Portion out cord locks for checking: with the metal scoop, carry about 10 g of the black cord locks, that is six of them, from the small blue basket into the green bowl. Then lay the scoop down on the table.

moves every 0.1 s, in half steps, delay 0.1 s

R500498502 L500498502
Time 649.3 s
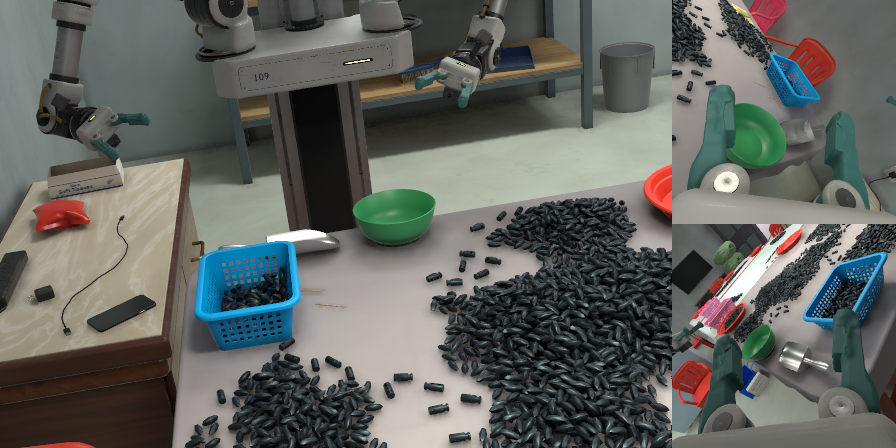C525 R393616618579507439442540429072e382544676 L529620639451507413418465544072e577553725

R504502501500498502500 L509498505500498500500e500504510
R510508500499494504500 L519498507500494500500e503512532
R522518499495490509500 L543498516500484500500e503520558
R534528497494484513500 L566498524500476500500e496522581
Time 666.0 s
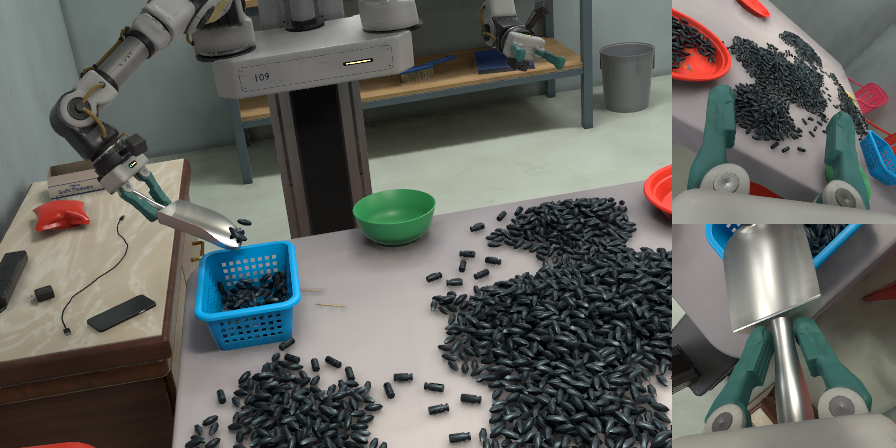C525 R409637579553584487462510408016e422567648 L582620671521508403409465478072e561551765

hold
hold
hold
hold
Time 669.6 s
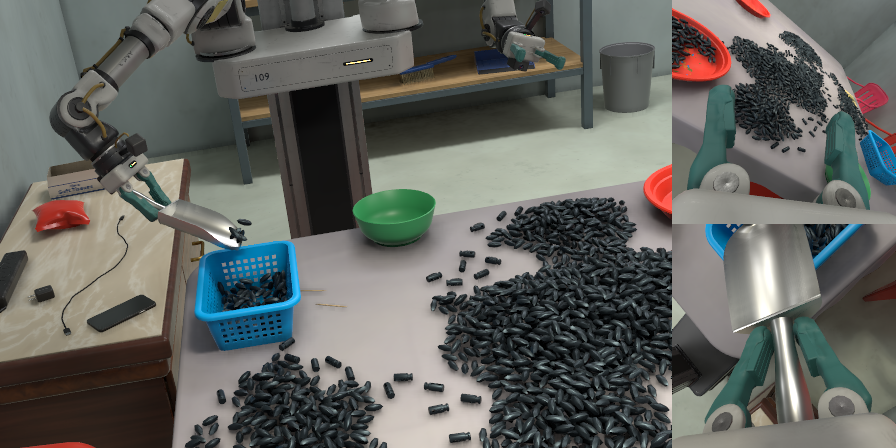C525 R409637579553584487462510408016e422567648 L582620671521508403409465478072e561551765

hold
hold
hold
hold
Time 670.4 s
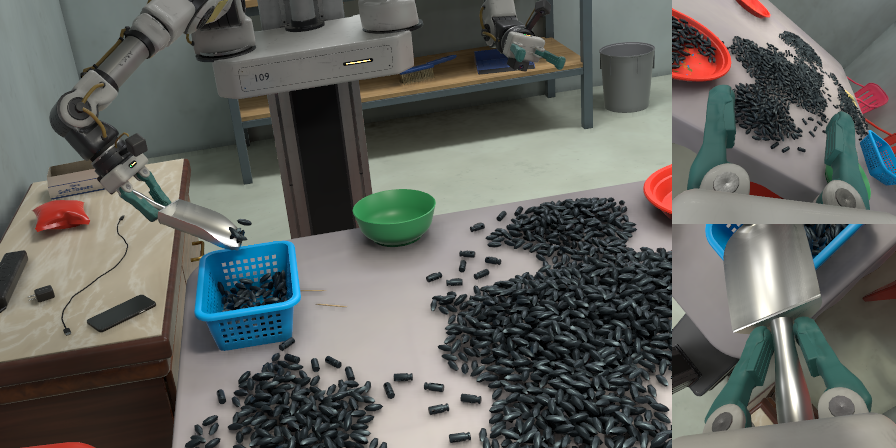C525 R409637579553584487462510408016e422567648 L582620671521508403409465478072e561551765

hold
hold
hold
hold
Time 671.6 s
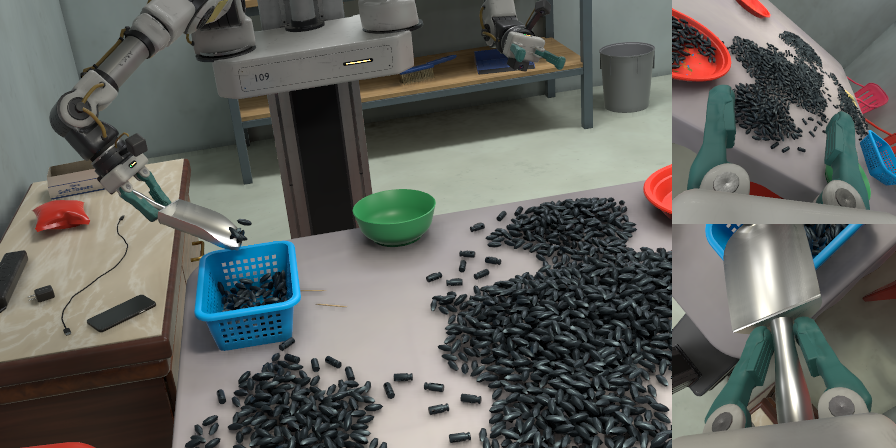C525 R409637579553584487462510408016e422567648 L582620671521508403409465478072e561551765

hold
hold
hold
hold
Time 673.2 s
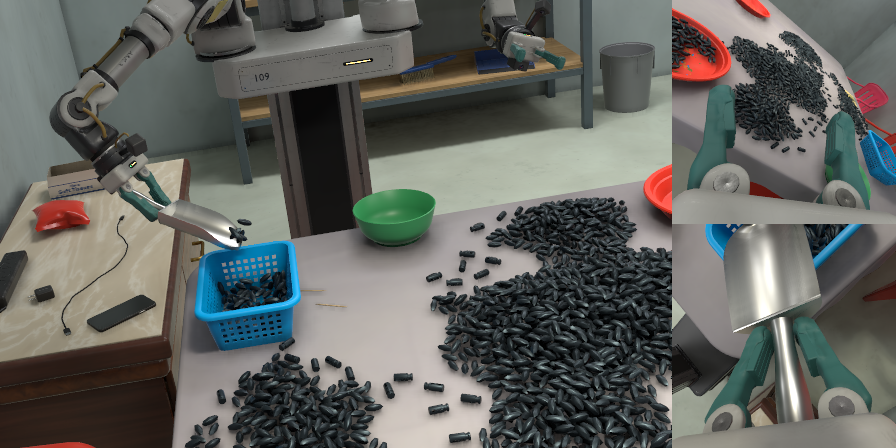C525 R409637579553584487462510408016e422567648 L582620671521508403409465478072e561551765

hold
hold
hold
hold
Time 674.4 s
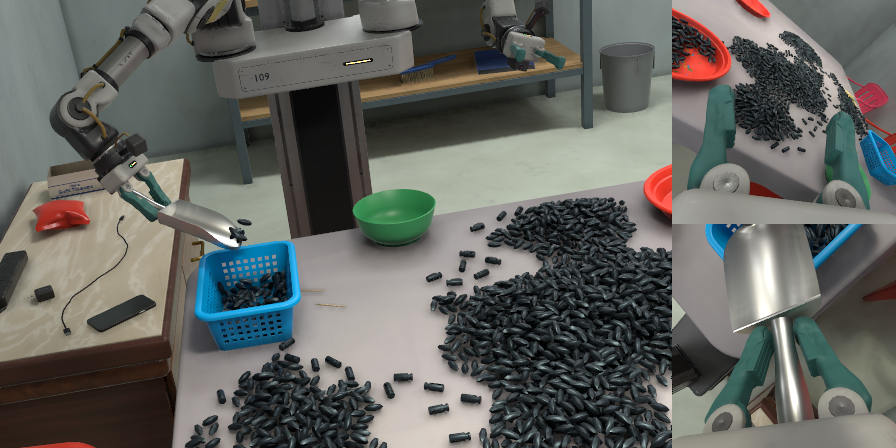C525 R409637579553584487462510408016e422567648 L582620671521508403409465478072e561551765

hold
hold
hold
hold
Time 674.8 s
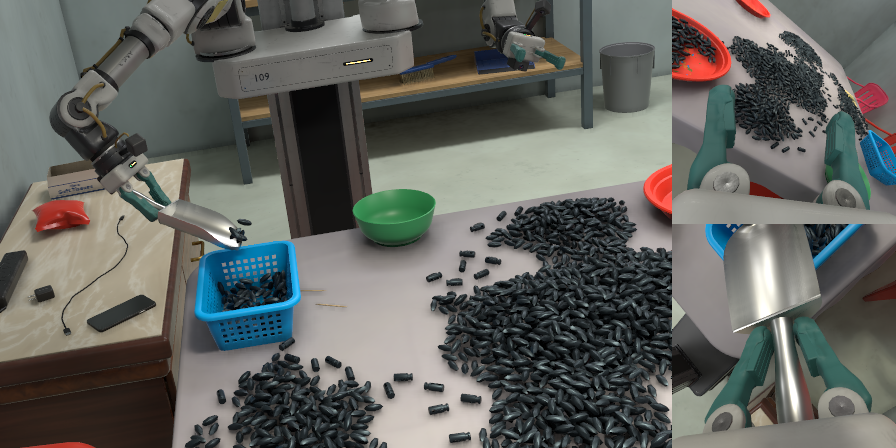C525 R409637579553584487462510408016e422567648 L582620671521508403409465478072e561551765

hold
hold
hold
hold
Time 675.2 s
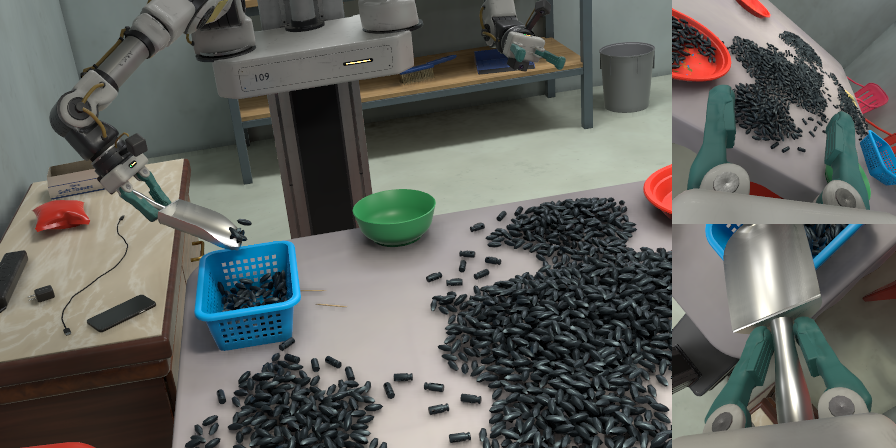C525 R409637579553584487462510408016e422567648 L582620671521508403409465478072e561551765

hold
hold
hold
hold
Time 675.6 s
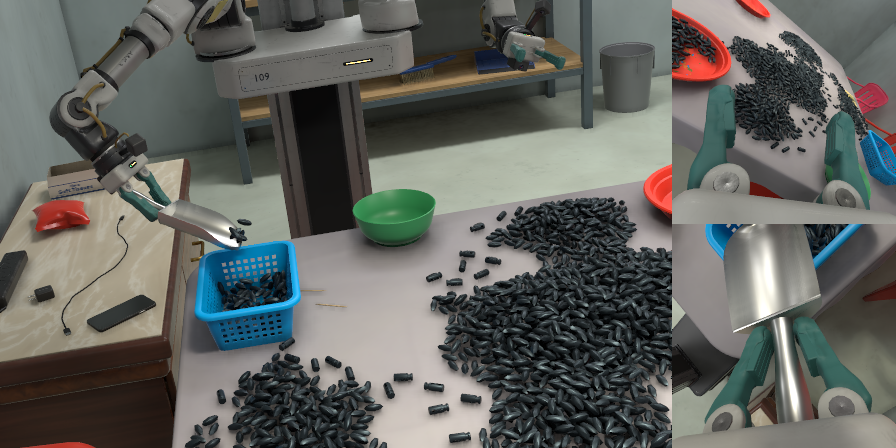C525 R409637579553584487462510408016e422567648 L582620671521508403409465478072e561551765

hold
hold
hold
hold
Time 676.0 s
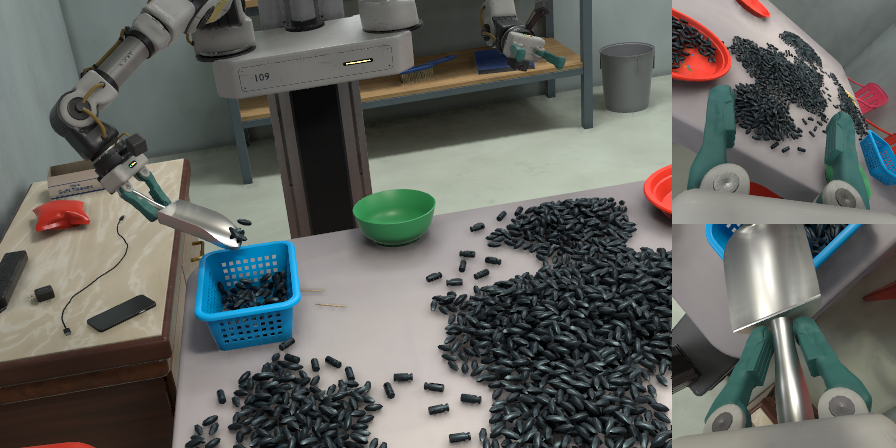C525 R409637579553584487462510408016e422567648 L582620671521508403409465478072e561551765

hold
hold
hold
hold
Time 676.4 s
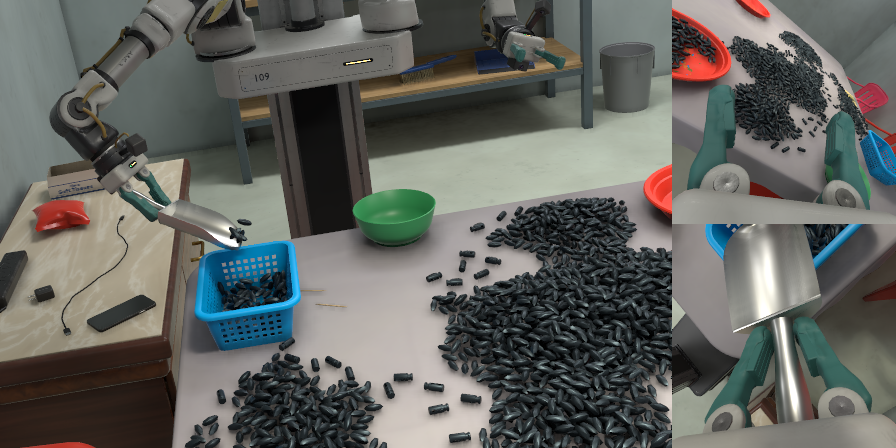C525 R409637579553584487462510408016e422567648 L582620671521508403409465478072e561551765

hold
hold
hold
hold
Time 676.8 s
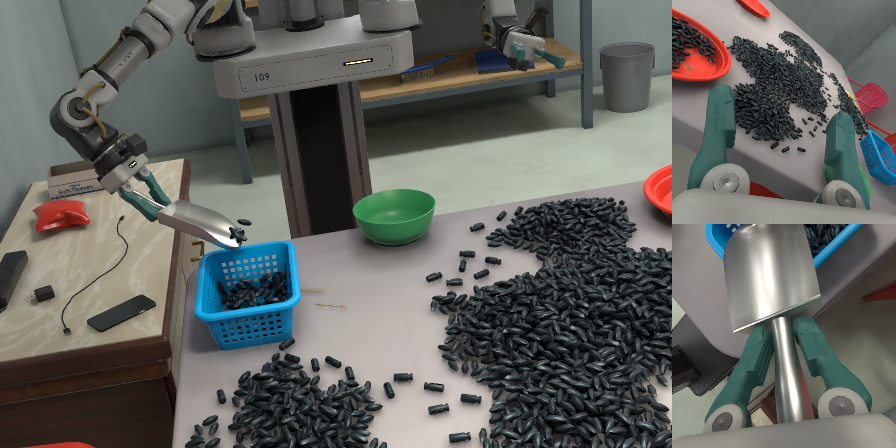C525 R409637579553584487462510408016e422567648 L582620671521508403409465478072e561551765

hold
hold
hold
hold
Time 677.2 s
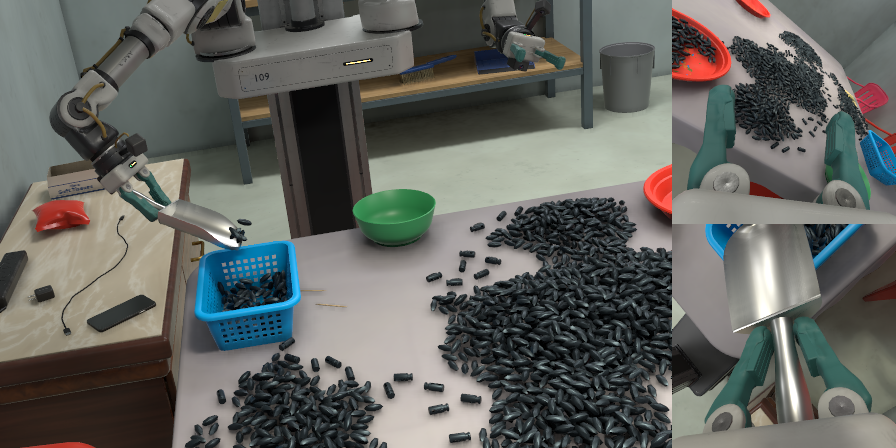C525 R409637579553584487462510408016e422567648 L582620671521508403409465478072e561551765

hold
R505496503
R511496506500496500500
R520494511500492500500
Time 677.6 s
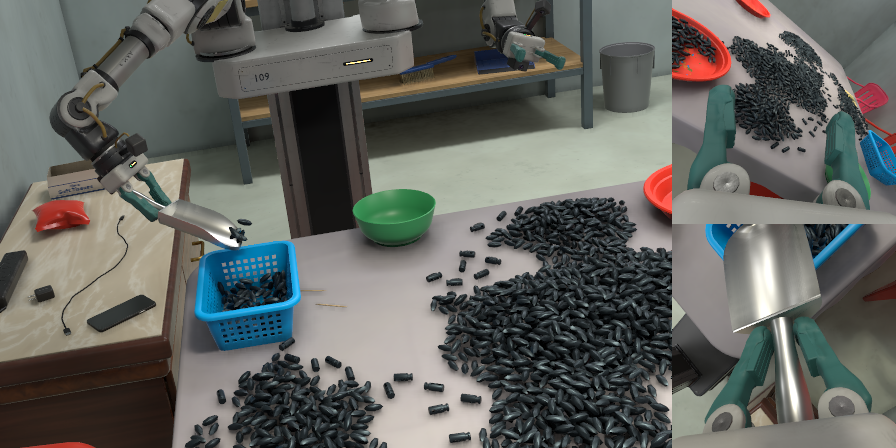C525 R410637579553584487462510408016e423567648 L582620671521508403409465478072e561551765

R528494514500488500500
R539494518500482500500
R550494521500478500500
R560492525500476500500
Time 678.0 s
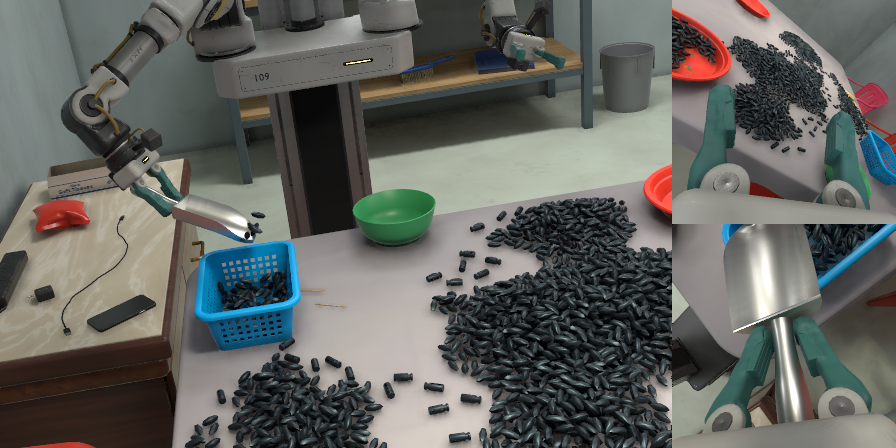C525 R416636581553584491469510405016e427564648 L582620671521508403409465478072e561551765

R569492528500472500500
R577492531500470500500
R582494532500468502500
R586494532500468502500
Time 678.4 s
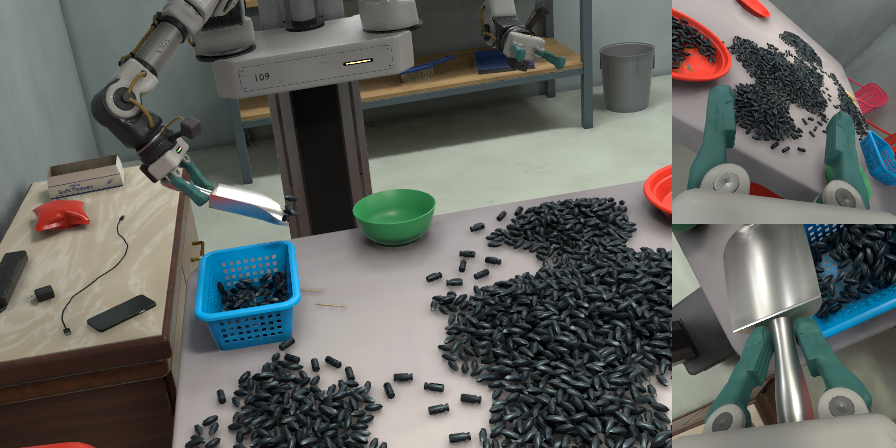C525 R429635586554584501488510401016e435561650 L582620671521508403409465478072e561551765

R590494531500468502500
R592492531501468504500
R590492533499468504500
R592492535499468506500
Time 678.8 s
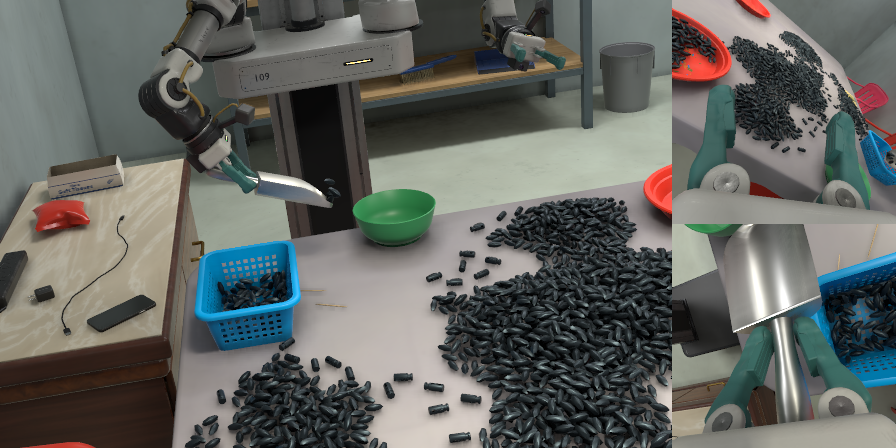C525 R447634592550586513510509401016e446558653 L582620671521508403409464478072e561551765

R590494533499470506500
R583496530499474506500
R571496528499478504500
R556496524497482505500
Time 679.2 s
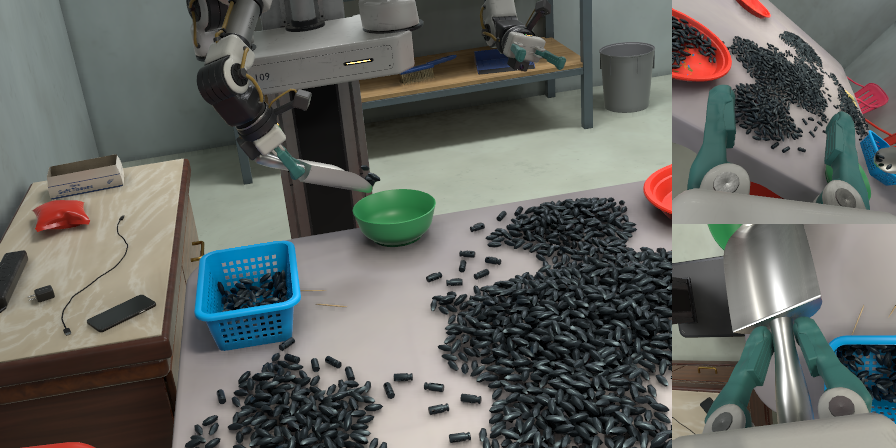C525 R466634599542588522530509405016e456556659 L583620671521508403409464478072e561551765

R547496519499486504500
R532496513498490502500
R520498509500494500500
R509498505500496500500
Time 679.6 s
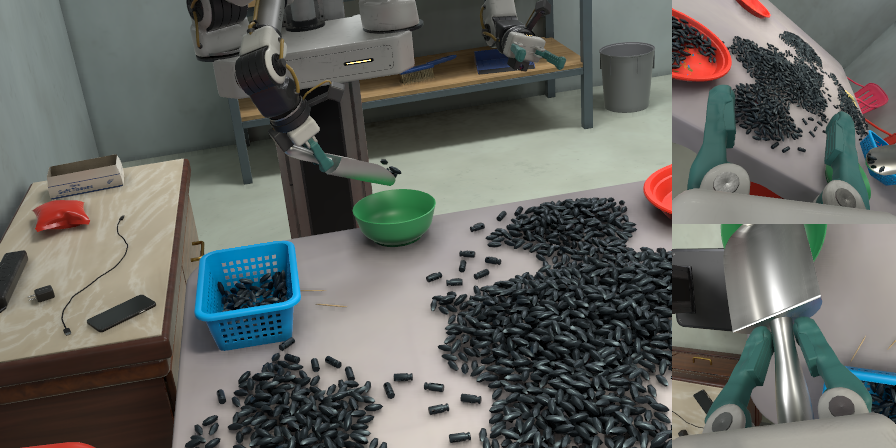C525 R476633602536590525539509409016e461555662 L583620671521508403409464478072e561551765

hold
hold
hold
hold
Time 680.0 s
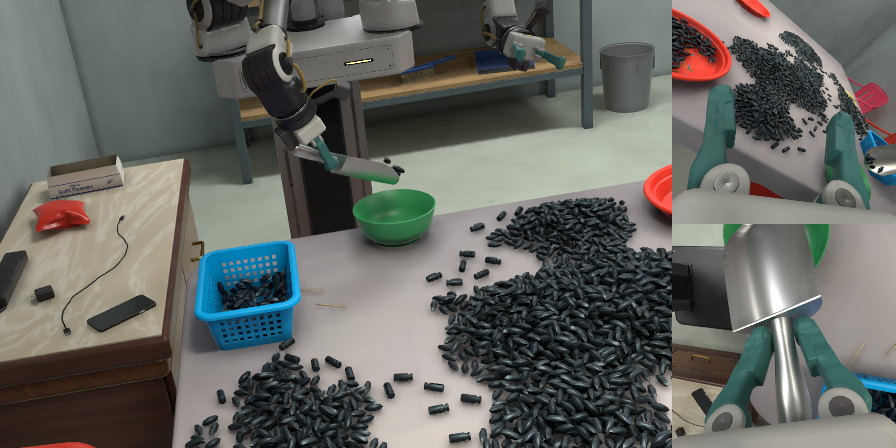C525 R478633603535590525541510409016e462555662 L582620671521508403409464478072e561551765

hold
R490498498
R480496489
R460496476500502500500
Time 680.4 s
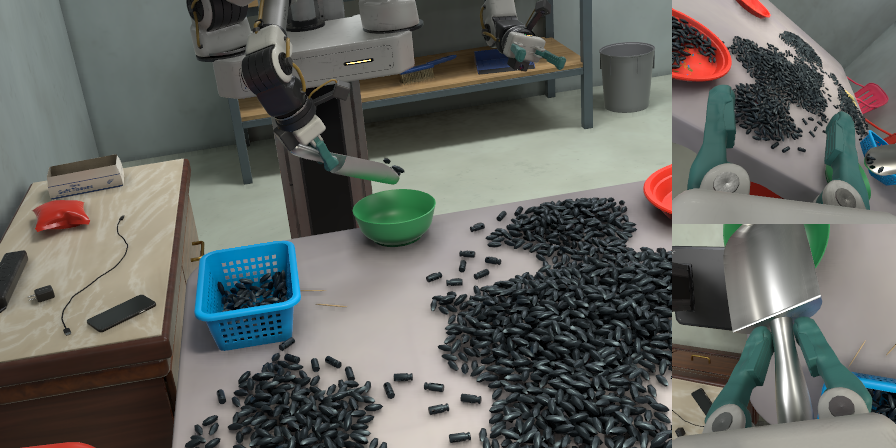C525 R477633603535590525541509409016e461556662 L583620671521508403409464478072e561551765

R442496464500504500500
R422496455500508498500
R409494449498510500500
R405492450498512502500
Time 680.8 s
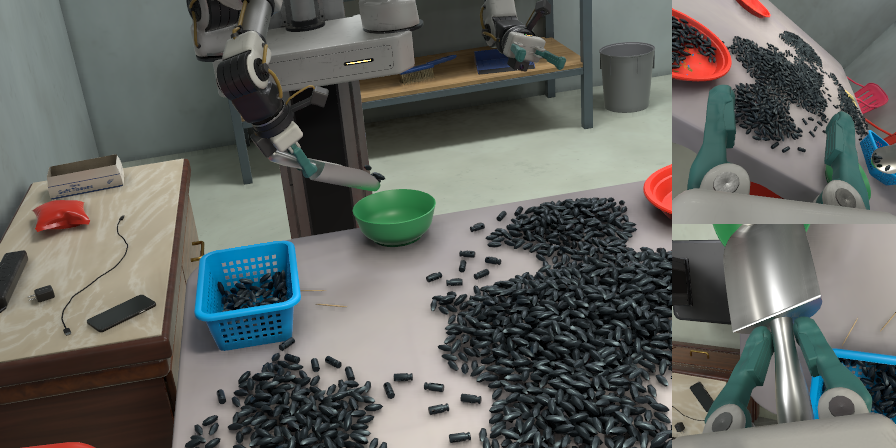C525 R467633596536590525539510408016e455559657 L583620671521508402409464478072e561551765

R406492454499516504500
R407490461497524509500
R408486467494532513500
R411482471494534517500
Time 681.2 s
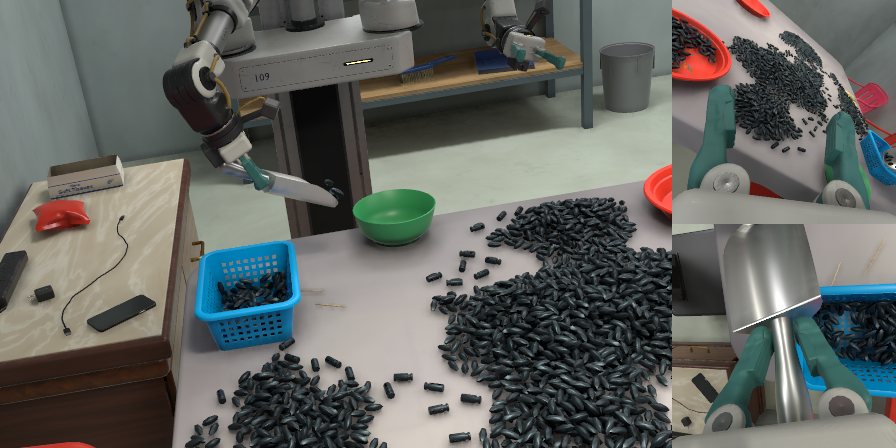C525 R448632586536591520527510404016e443564651 L582620671521508403409465478072e561551765

R415482472494534517500
R429484470493526519500
R441484469491518524500
R459482468488502528500
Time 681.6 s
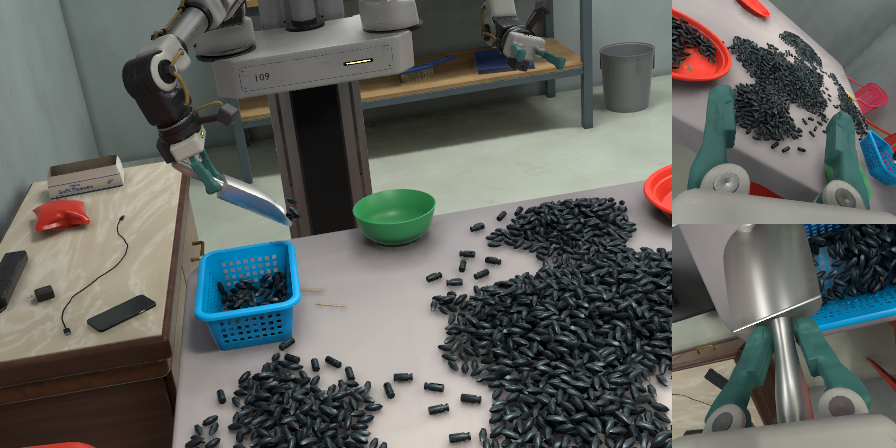C525 R431628579528596509504508400016e438564650 L582620671521508403409465478072e561551765

R473482466485492533500
R481484467485486533500
R483486468485484535500
R487488470485484535500
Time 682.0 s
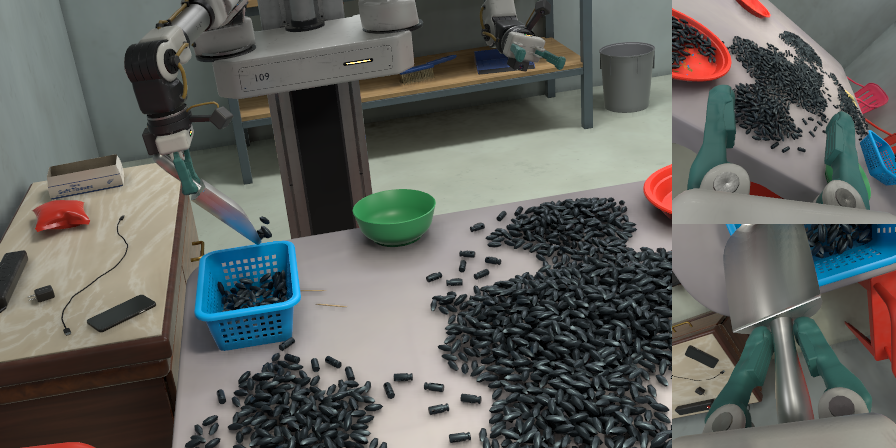C525 R424626572506600500505500400016e438566649 L582620671521508403409464478072e561551765

R494494475485486535500
R508502487487492536500
R524510498488496538500
R538516508490500538500
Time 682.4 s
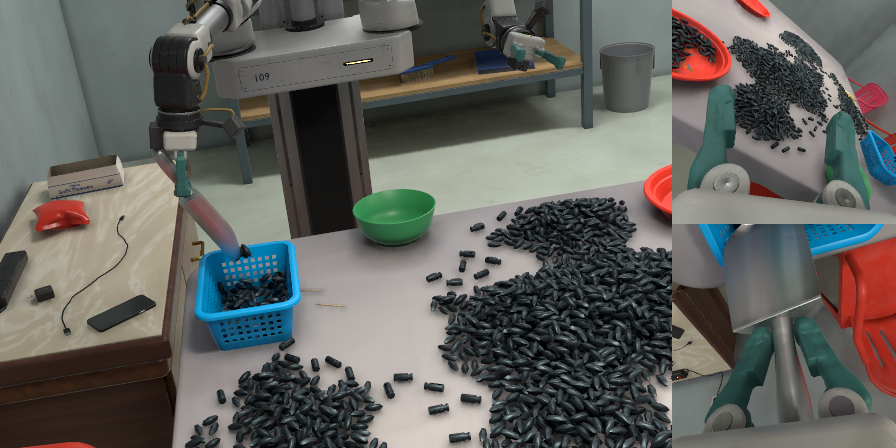C525 R423625567482598491515493401016e444568650 L582620671521508403409465478072e561551765

R543520514490502538500
R547526517488502538500
R547530517488502538500
R545534515490504538500
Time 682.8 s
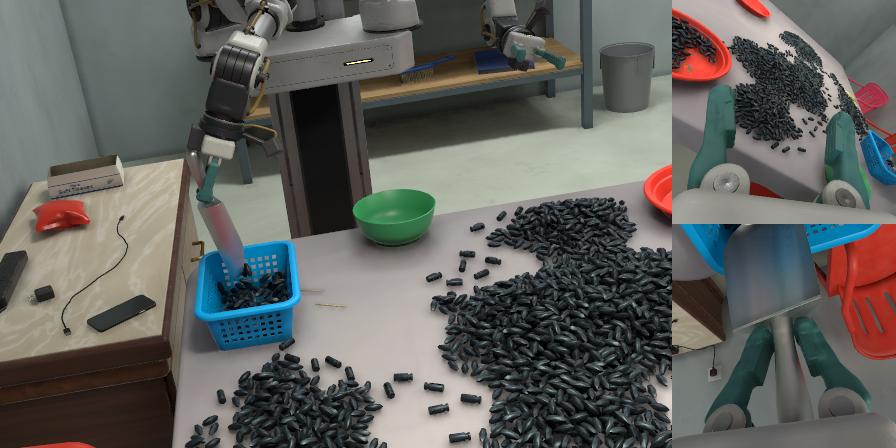C525 R431629569457589484516489402016e459573655 L583620671521508403409464478072e561551765

R541536514491504534500
R530536512493502523500
R524534509496500513500
R513526506
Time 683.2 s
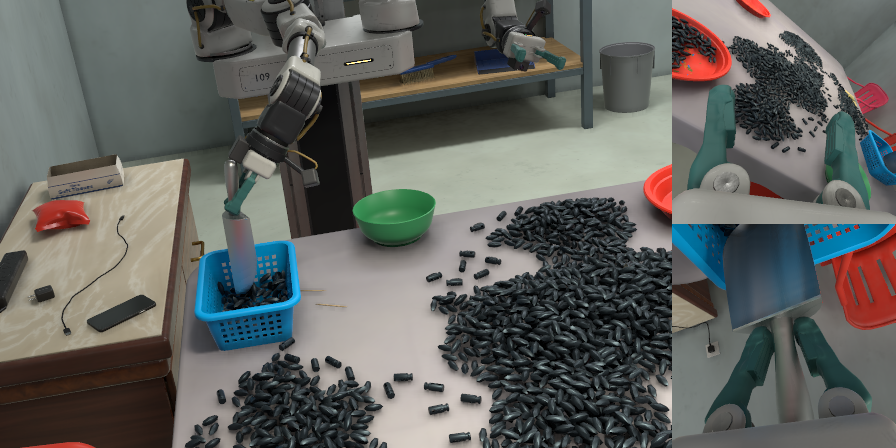C525 R439637571438575479516487402016e466583660 L583620671521508403409464478072e561551765

R509520505501500494500
R500514502506498483500
R494508499507498477500
R481502497510496470500
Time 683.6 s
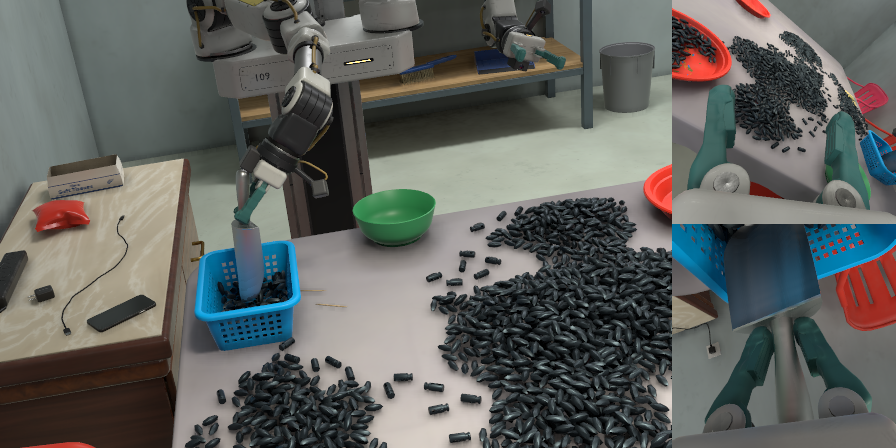C525 R441640572439576479516487402016e466585660 L583620671521508403409464478072e561551765

R473496494511496464500
R462488490510496460500
R456482488510496460500
R452474487512496460500
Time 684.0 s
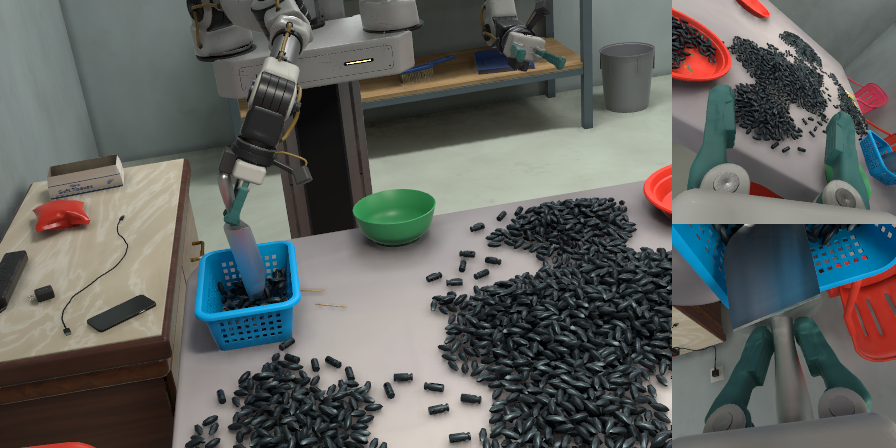C525 R436640571457589484516490402016e461578656 L583620671521508402409464478072e561551765

R452470487512496460500
R450466487510496460500
R450466487508498462500
R452474493507504465500
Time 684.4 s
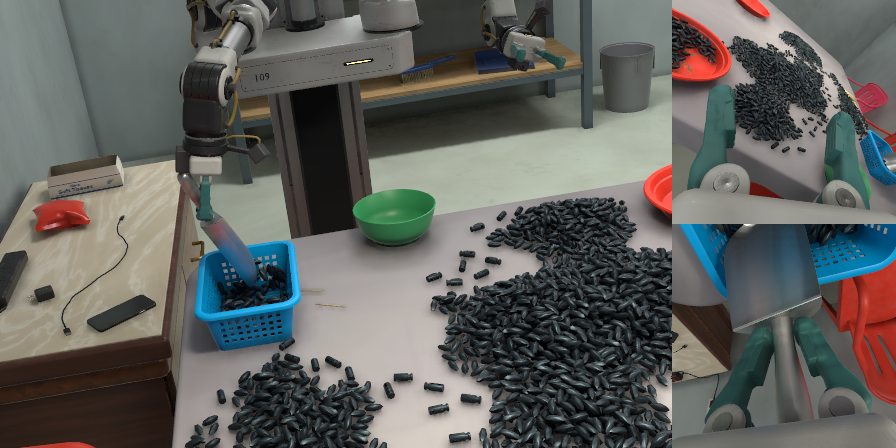C525 R427635568484598491517493402016e446572650 L582620671521508402409464478072e561551765

R458482500507512465500
R463492508505518467500
R466500513503524469500
R468504519503526469500
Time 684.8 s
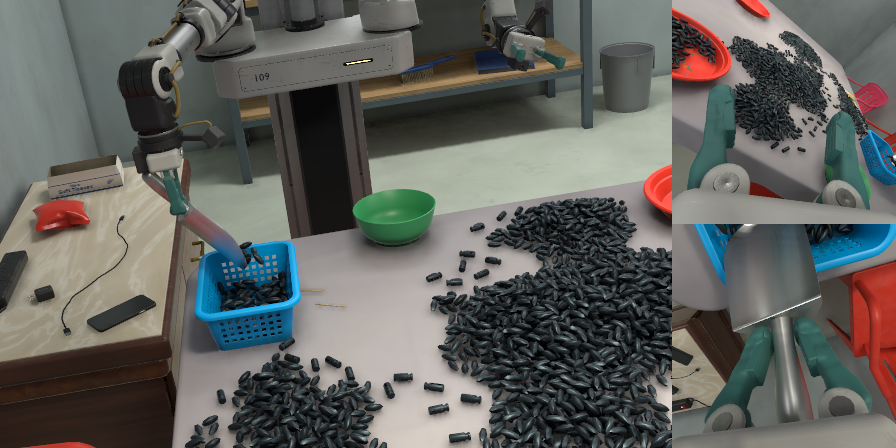C525 R419631567508600495509495400016e429573647 L582620671521508402409465478072e561551765

R473504520504526471500
R475506522504528471500
R475508524504528471500
R477508524504526471500
